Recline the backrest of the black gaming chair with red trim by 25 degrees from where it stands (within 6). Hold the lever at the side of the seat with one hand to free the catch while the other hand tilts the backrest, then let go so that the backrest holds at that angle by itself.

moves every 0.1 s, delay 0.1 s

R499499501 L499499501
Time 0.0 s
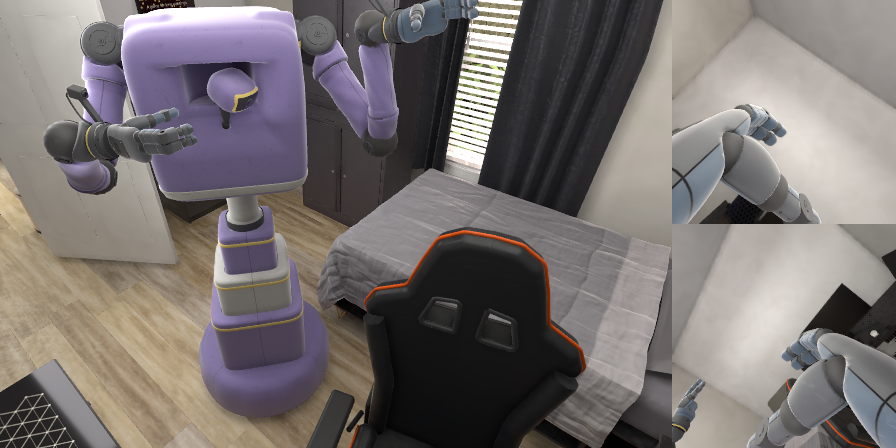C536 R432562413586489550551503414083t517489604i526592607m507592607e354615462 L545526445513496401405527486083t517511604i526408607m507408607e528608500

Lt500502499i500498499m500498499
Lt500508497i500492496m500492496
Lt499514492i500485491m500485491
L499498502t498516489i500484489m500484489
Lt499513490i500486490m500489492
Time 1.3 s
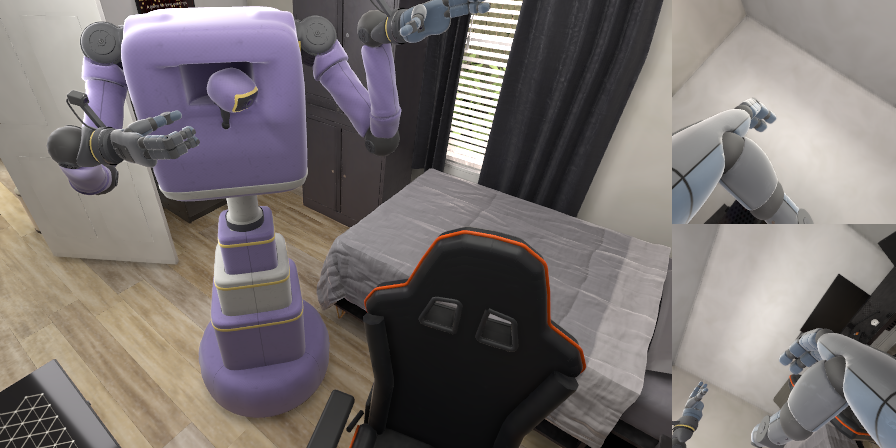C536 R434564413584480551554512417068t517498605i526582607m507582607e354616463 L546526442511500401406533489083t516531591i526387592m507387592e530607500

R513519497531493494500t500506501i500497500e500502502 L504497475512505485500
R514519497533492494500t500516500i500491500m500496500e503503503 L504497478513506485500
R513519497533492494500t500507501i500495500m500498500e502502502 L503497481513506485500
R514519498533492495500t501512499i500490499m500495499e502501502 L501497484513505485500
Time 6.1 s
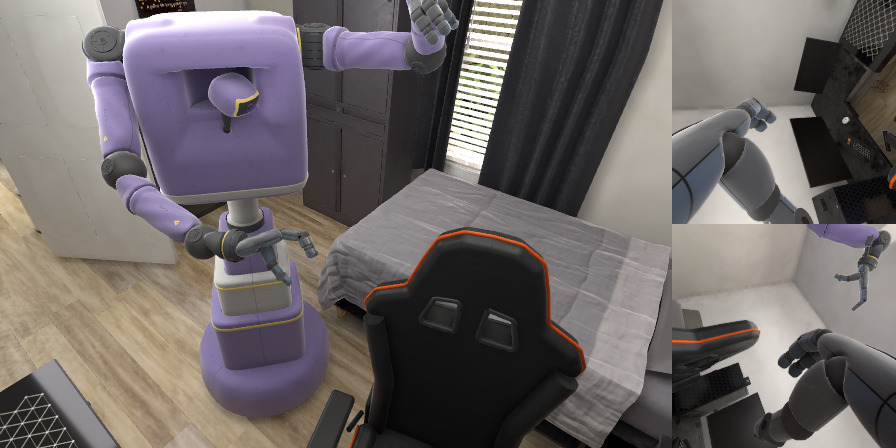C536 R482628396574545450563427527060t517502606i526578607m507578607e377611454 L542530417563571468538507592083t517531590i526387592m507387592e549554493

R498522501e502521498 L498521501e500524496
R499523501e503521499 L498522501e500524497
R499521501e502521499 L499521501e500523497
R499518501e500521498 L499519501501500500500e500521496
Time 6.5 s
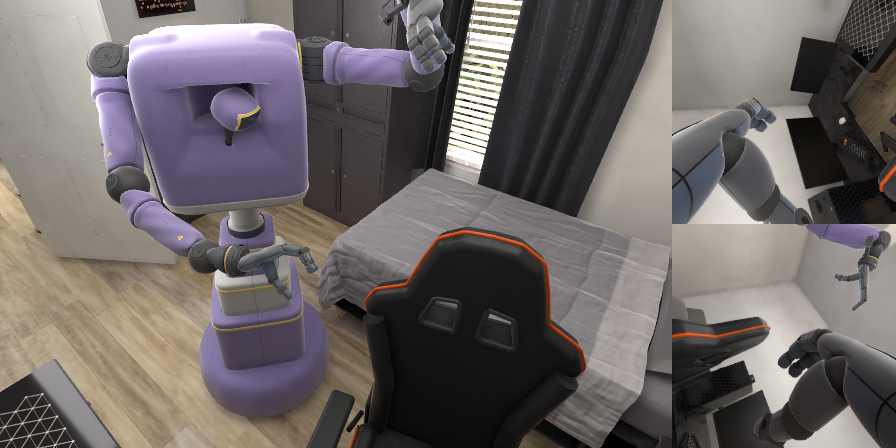C536 R481638396574545450563427527060t517502606i526578607m507578607e377618454 L542539417563571468538507592083t517531590i526387592m507387592e550562492

R498519501e500521497 L498519501e500522495
R498518501e499520497 L498518501e500522495
R498518501e500520497 L498518501e500522496
R499517501501500499500e500520497 L498517501e501521496
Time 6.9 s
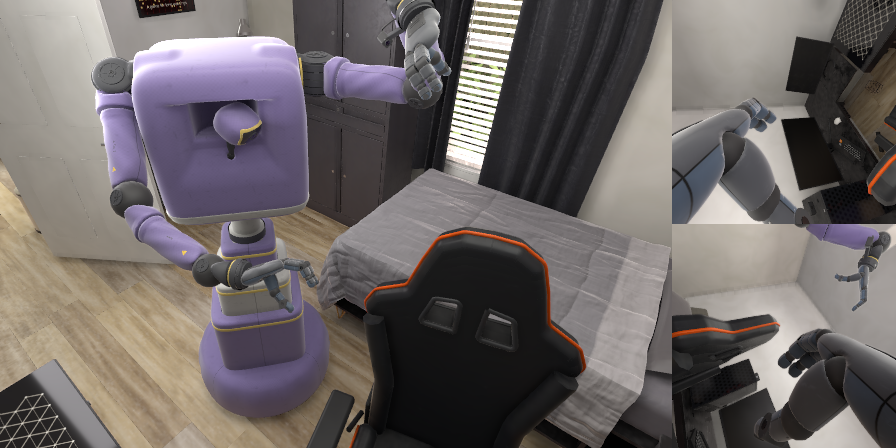C536 R481647396574545450563427527060t517502606i526578607m507578607e376628453 L543548417563571469539506592083t517531590i526387592m507387592e550572491

R499516501e500521496 L499517501e501520496
R499518501e499522496 L499518501e501522496
R499519501e499522496 L498518501e501522495
R499519501e499522497 L498519501e501523495
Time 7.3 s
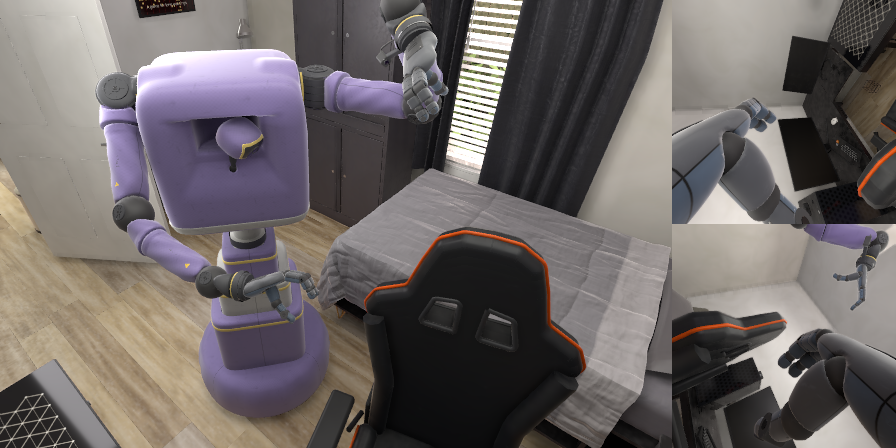C536 R482655396574545450562426526060t517502606i526578607m507578607e375637451 L543557417563571469539506592083t517531590i526387592m507387592e551581489

R498519500e499522497 L498519501e501523495
R498518501e499522496 L499518501e501522495
R499517501e498521496 L499517501e501521495
R499519501e499522496 L498519501e501522495
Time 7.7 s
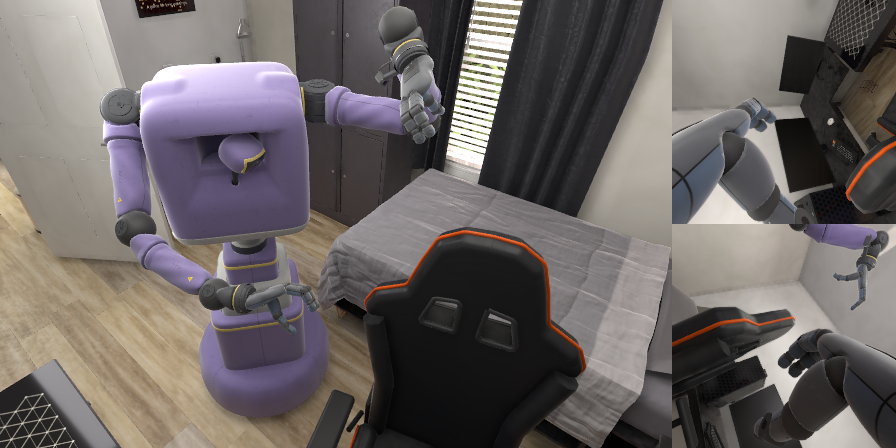C536 R481666396574545450562426526060t517502606i526578607m507578607e374650450 L543567417563571469539506592083t517531590i526387592m507387592e551593487

R499519501e499522496 L498519501e501522495
R499518501e498522496 L498518501e501521495
R499518501e499522496 L498519501e501522495
R498519501e498522495 L499519501e501522494
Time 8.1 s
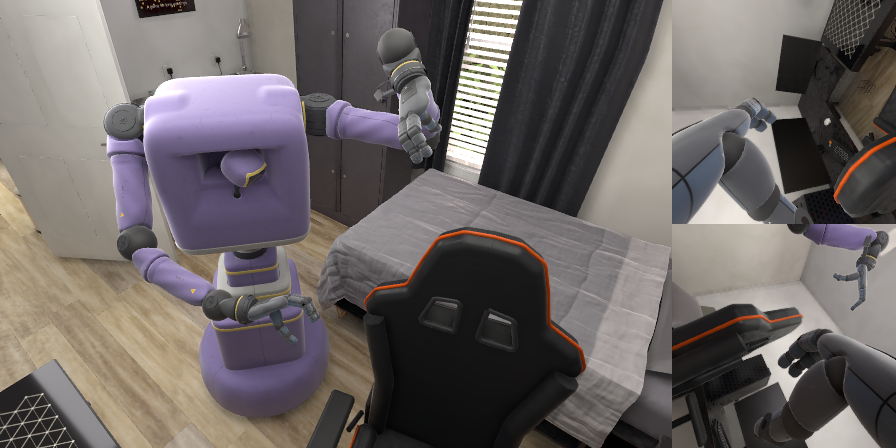C536 R482675396574545450562426526060t517502606i526578607m507578607e372660448 L543576417563571469538506592083t517531590i526387592m507387592e552603486

R499518501e498522495 L499518501e501522494
R499517501e498522495 L498517501e501521494
R499517501e498522495 L498517501e502521494
R499519500e499523495 L499519501e502522494
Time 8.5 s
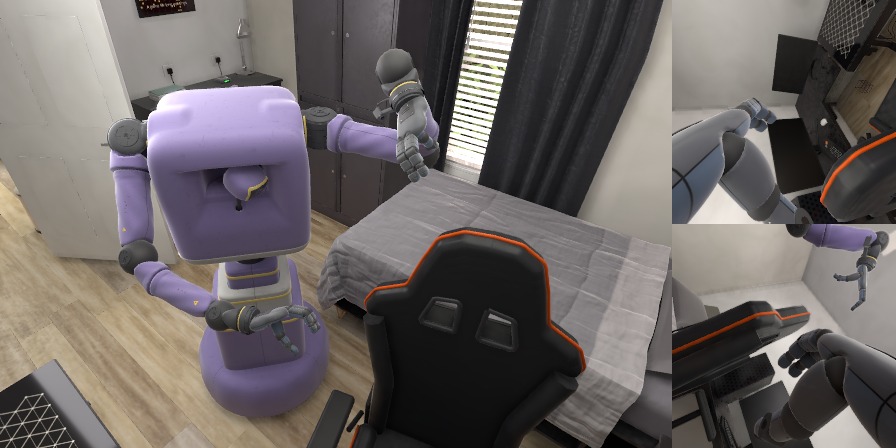C536 R481683396574545450562426526060t517502606i526578607m507578607e371670446 L543585416563571469538506592083t517531590i526387592m507387592e553612483

R499519501e498523494 L499519501e502523494
R499518501e498523494 L499518501e502522493
R499519501e498523495 L498518502e502522493
R499519501e498523495 L498519502e502523493
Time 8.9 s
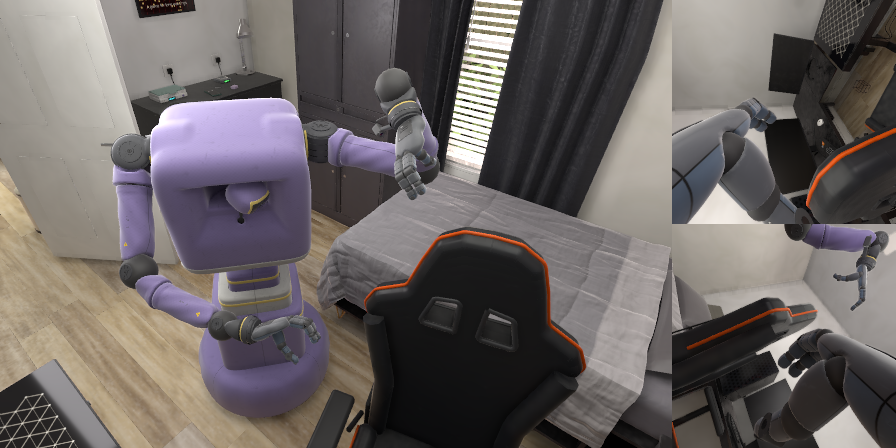C536 R481691396574545450562426526060t517502606i526578607m507578607e370678444 L543593416563571469538506592083t517531590i526387592m507387592e554620482

R499518501e498523494 L499518502e502522493
R499517501e497523494 L499517502e502521493
R499515501e497522492 L498515502e502520492
R499511501e496520491 L498512502e501518490
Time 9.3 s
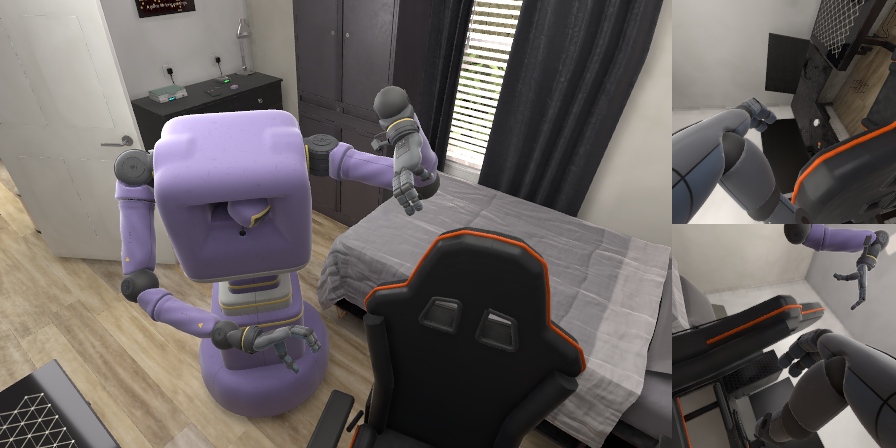C536 R481700396574545450562426526060t517502606i526578607m507578607e368689442 L543601417563571469538506592083t517531590i526387592m507387592e555629479

R499507501499500500500e497514493 L498507502e500513492
R499504501e499507497 L498503502e500508496
Re501502499 L498500503499500500500
hold
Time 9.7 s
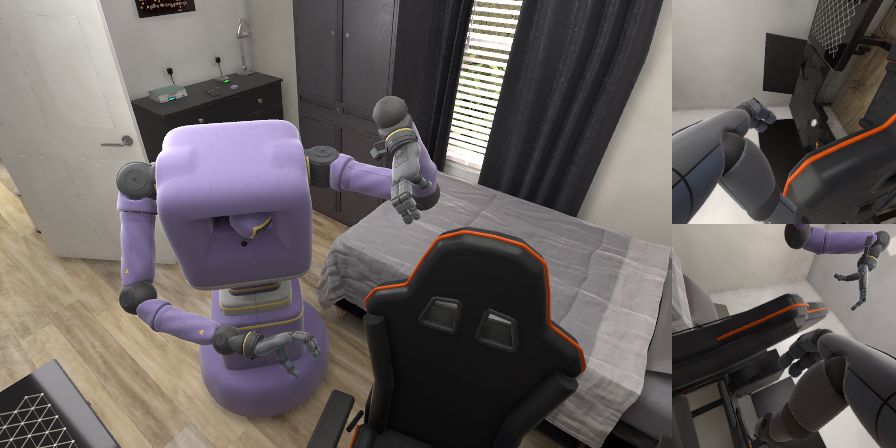C536 R481704396574544450562426527060t517502606i526578607m507578607e366695439 L542605417563571468539507592083t517531590i526387592m507387592e556635476

L499500500
hold
hold
hold
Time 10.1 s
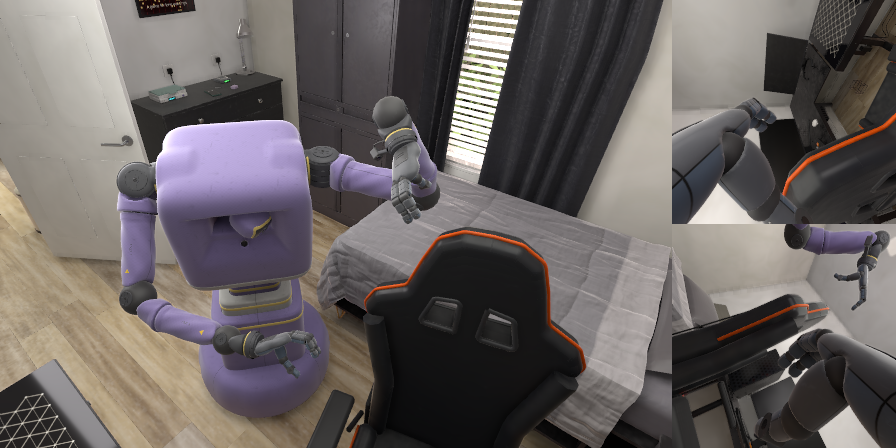C536 R481704396574544450562426527060t517502606i526578607m507578607e366695439 L542606417563571468538507592083t517531590i526387592m507387592e556635476

R499500501 L498498501
R499503501
R499505501e500506498 Le499503495
R499507501e499510495 Le498504492
R499510500e499513495 Le498504491
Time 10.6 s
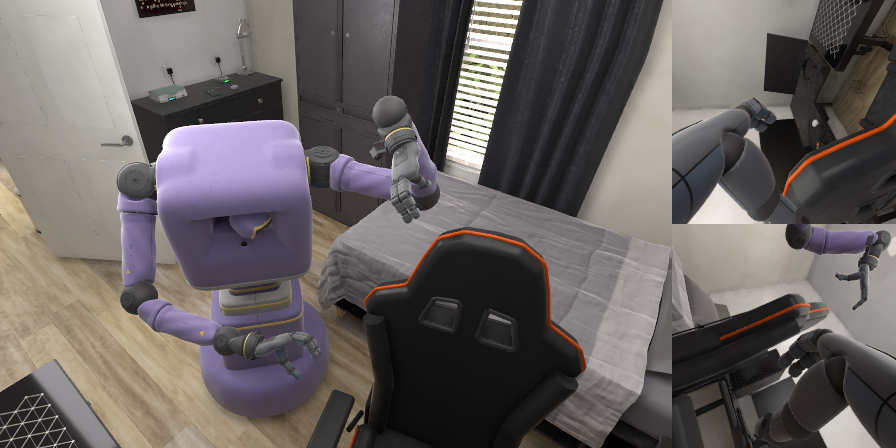C536 R481706396574545450562426527060t517502606i526578607m507578607e366698438 L542606418563571468539507592083t517531590i526387592m507387592e556635475

R499511500e500514496 L499497502e498503491
R498513501e499516496 Le498503490
R499515501e499518495 L498497502e499502493
R499516500e499520494 Le501500496
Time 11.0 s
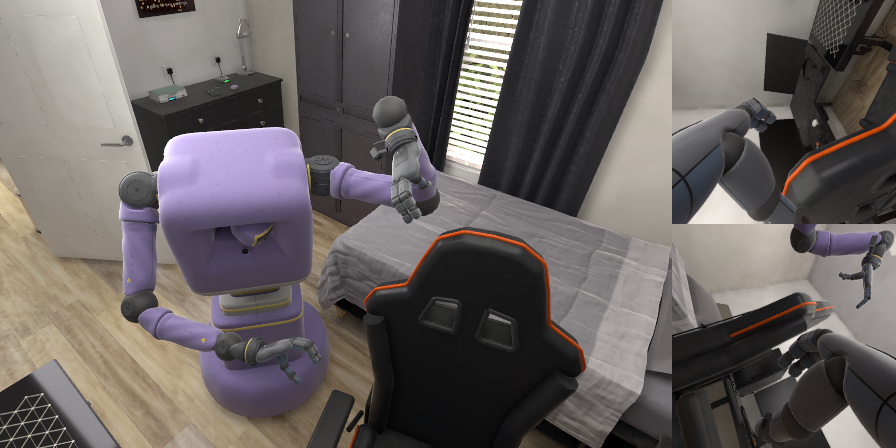C536 R481713396574544450562426527060t517502606i526578607m507578607e365705437 L542605418563571468538507592083t517531590i526387592m507387592e555636471

R499517500e499522494 Le502500498
R499518500501500500500e499523494 Le502500498
R499519501e499523494 Le501500499
R499520501e499524495 Le501500499
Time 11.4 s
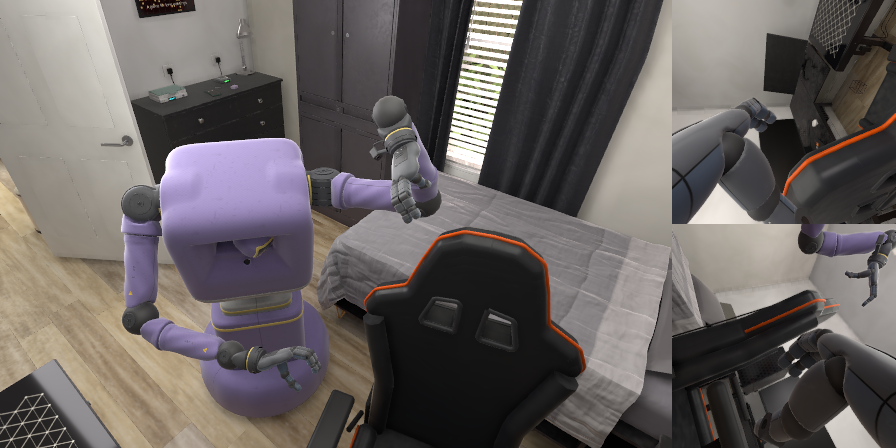C536 R481721396574545450562426526060t517502606i526578607m507578607e364715434 L542605418563571468538507592083t517531590i526387592m507387592e556636471

R499520501e500524495 Le500501499
R499520500e500524495 Le500501499
R499520501e500524495 Le499501499
R499520501e500524495 Le498502498
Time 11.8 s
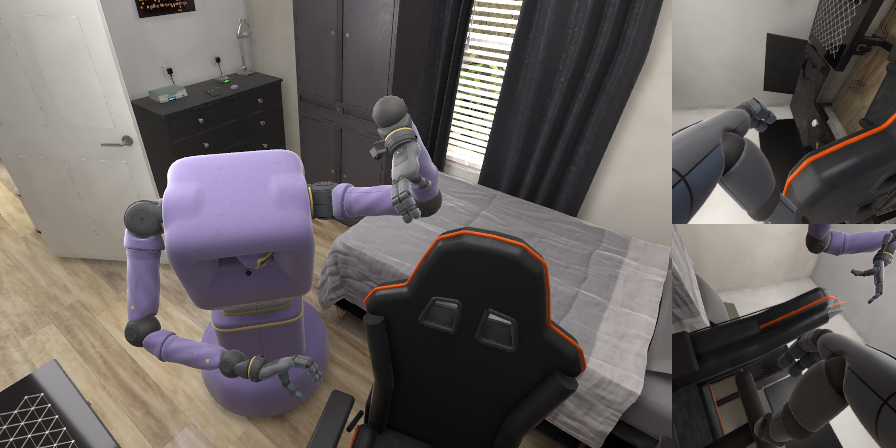C536 R481730396574545450562426526060t517502606i526578607m507578607e364723433 L542605418563571468538507592083t517531590i526387592m507387592e556636471

R499519501e500523495 Le497502498
R500517501e500523494 Le497503498
R500516501e500523493 Le496504497
R499516500e499523493 Le495504496
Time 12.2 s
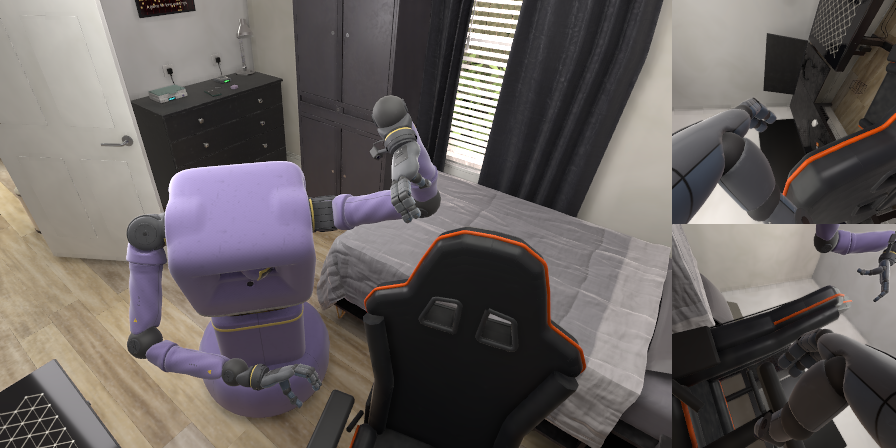C536 R481740396574545450562426526060t517502606i526578607m507578607e363737431 L542605418563571468538507592083t517531590i526387592m507387592e555637471

R499514501e498521492 Le495505495
R499511501e499518493 L498499501e495504496
R499509501499500500500e500514495 L499499501500500499500e497504497
R499508501e500511497 L499499501e498503498
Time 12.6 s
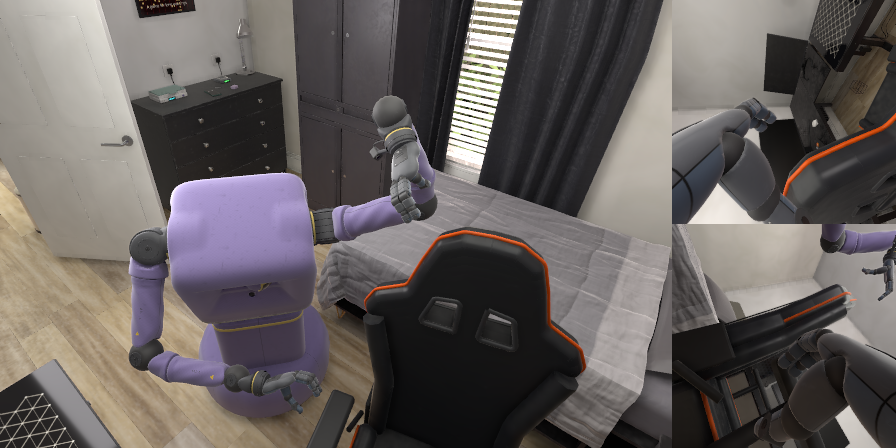C536 R481746396574545450562426526060t517502606i526578607m507578607e362744428 L542606417563571469538507592083t517531590i526387592m507387592e553638470

R499506501e501509498 Le498503498
R500504501e501507499
Re501504499
hold
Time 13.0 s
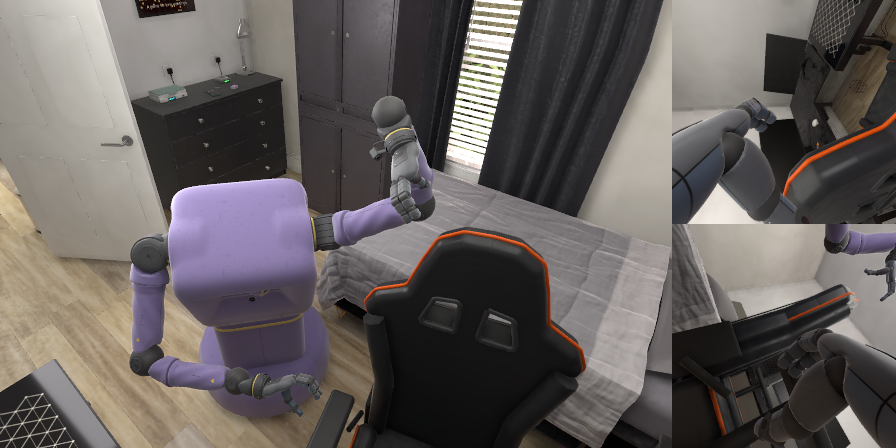C536 R481749396574545450563427527060t517502606i526578607m507578607e362748427 L542606417563571468539507592083t517531590i526387592m507387592e552638469

hold
hold
R499500500
hold
hold
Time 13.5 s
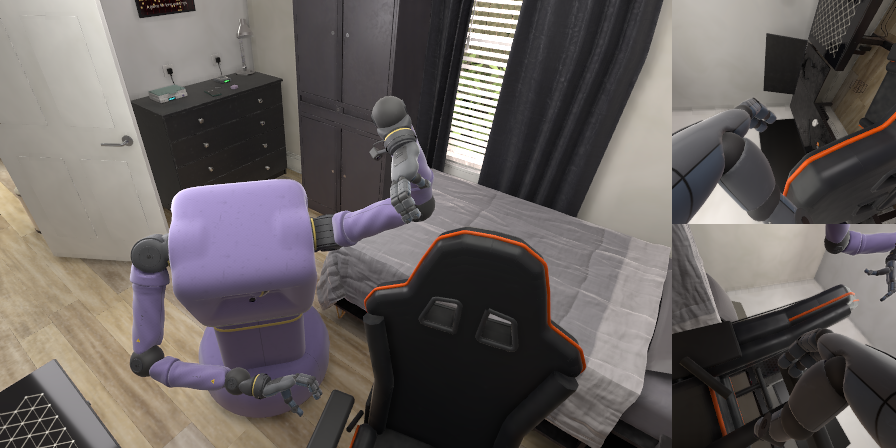C536 R481749396574545450562427527060t517502606i526578607m507578607e362748427 L542606417563571468539507592083t517531590i526387592m507387592e552638469

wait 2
R508506500t500503500i500497500m500497500 L502504499t500499502i500503503m500503503
R517513500t500512500i500488500m500488500 L505510496t500497503i500502501m500501500
R526520499500499500500 L509516494t500489507i500509504m500505502
R531523498t500511500i500489500m500489500 L510519493t500496503i500502501m500501500
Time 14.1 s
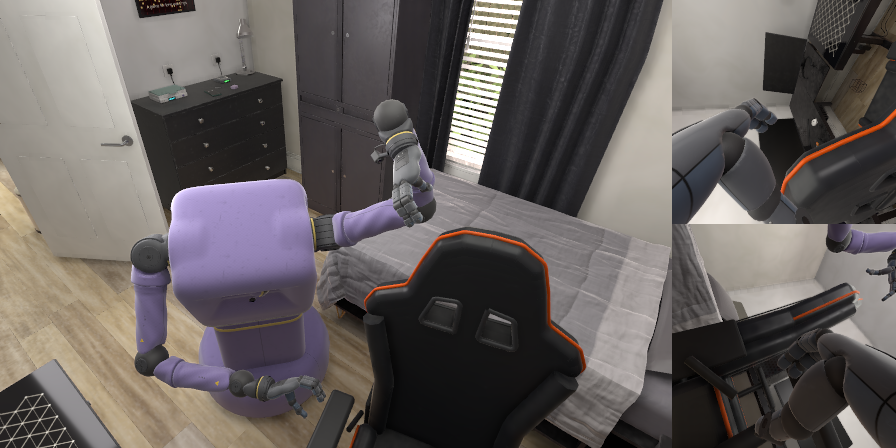C536 R487753396574545450562427527048t517508606i526571607m507571607e370750429 L544609416564570468539506592083t517529592i526389594m507389594e554642469

R533523497t500503500 L512520493t500490506i500510505m500505503
R533522497t500502500 L512518493t500504498i500500501m500500501
R531516495t500502500e540491502 L512515494t500498501i500504502m500501501
R527511493t500501500i500498500m500499500e536486496 L510512495t500487506i500512504m500505502
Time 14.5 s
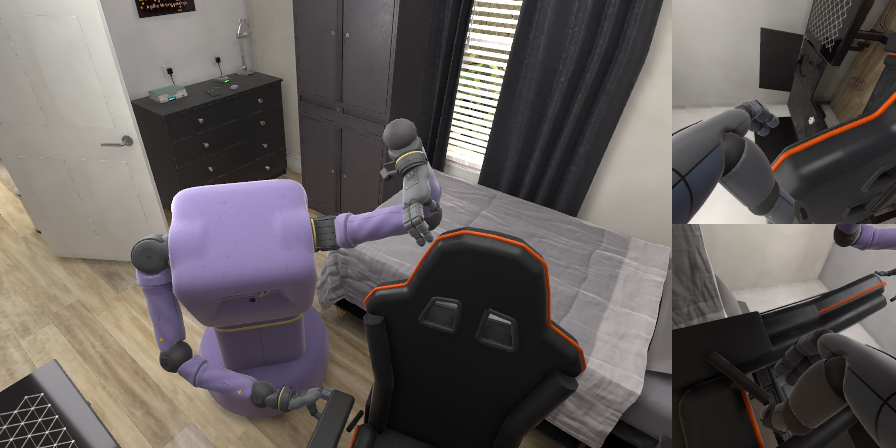C536 R500763394575545451562426527034t517514606i526564607m507564607e383750433 L549617413564571468538506592083t517522597i526394596m507394596e558648470

R520506493499500500500t500509498i500493498m500496499e528486495 L507508496t500501500i500501501m500499500
R513504496t500504499i500497499m500499499e521489496 L505505497t500494503i500506503m500502501
R506501498t500501500i500501500m500501500e512493497 L502502499t500510495i500494498m500494498
Re505497498
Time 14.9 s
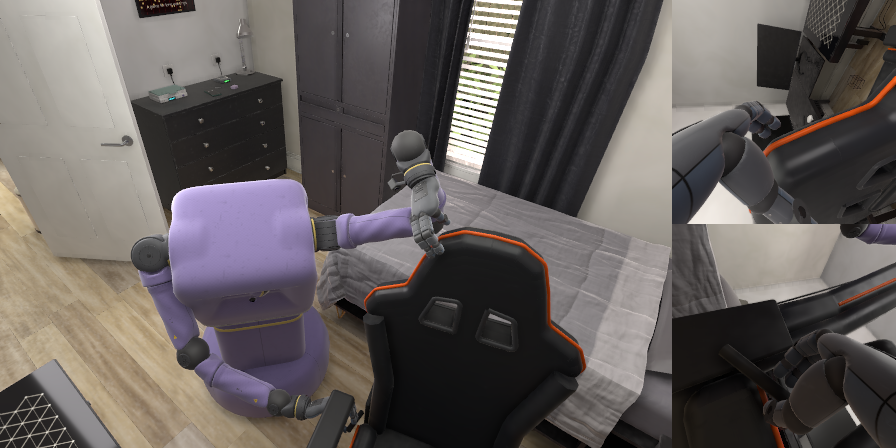C536 R510767391575544450562427528024t517520605i526560606m507560606e396744431 L554622411563571468539506592083t517519598i526397598m507397598e561652472

Li500495498m500495498
hold
hold
hold
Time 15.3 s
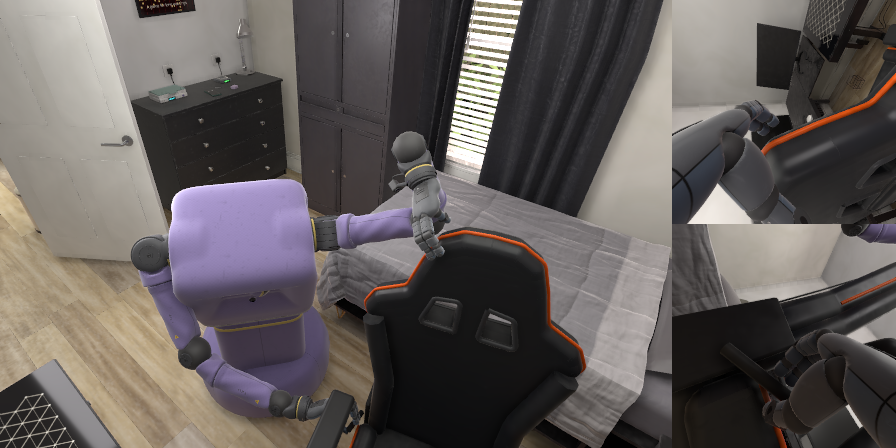C536 R510767391575544450562427528029t517518605i526563606m507563606e396744431 L554622411563571468539506592083t517527594i526392596m507392596e561652472

R499498500
hold
R500498500
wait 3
R500499500t500505500i500495500m500495500 L500500501t500494505i500511508m500511508
R501500499 L501501501t500488508
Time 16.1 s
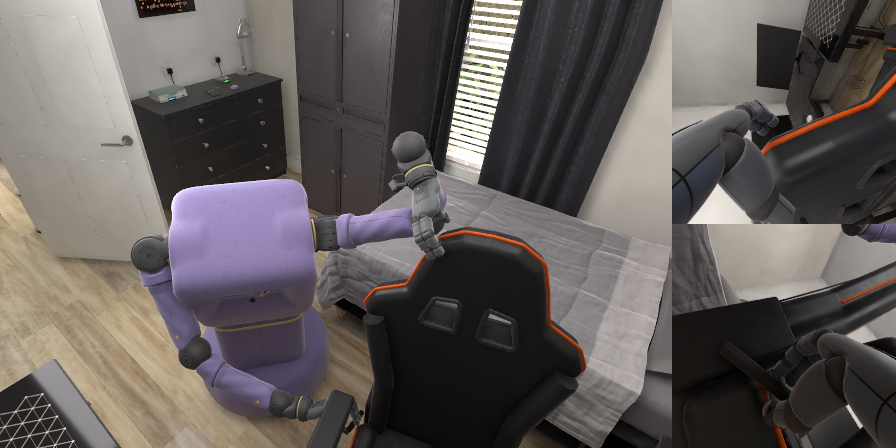C536 R510767391575544450562427528029t517518605i526563606m507563606e396744431 L554622411563571468539507592083t517527594i526392596m507392596e561652472

R502499499i500495500m500495500 L501501500i500512508m500512508
R501499499t500504500i500495500m500495500 L500500500i500513505m500513505
R501499500t500504500i500495500m500495500 Lt500494503i500500499m500500499
R501498500i500495500m500495500e504495495 L501500501t500484503
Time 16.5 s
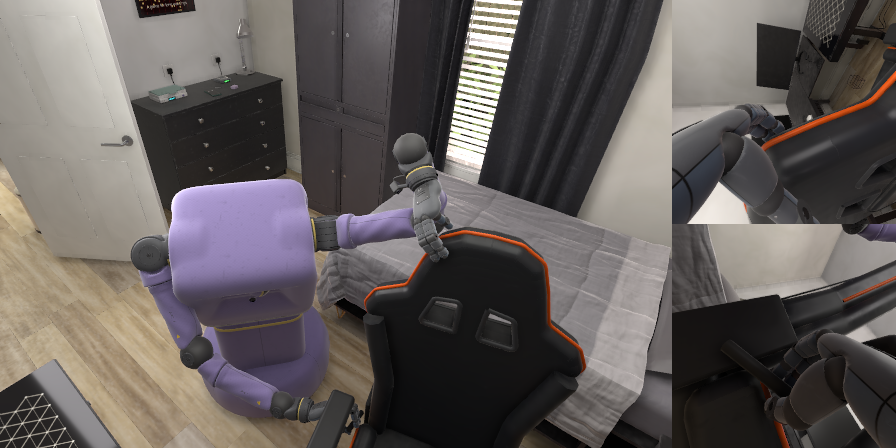C536 R511768390575544450562427528019t517523606i526557606m507557606e398743431 L554623410563570468539507592083t516516602i526404605m507404605e561653472

Rt500504500i500501500m500495500e503495494 Lt500486503i500497498m500496498
R499498500499500500500t500504500m500495500 Li500499500
R500495503494500502500t500504500m500495500 L499499501t500490500i500499500
R501491505489500504500t500499500e498499496 Lt500488500
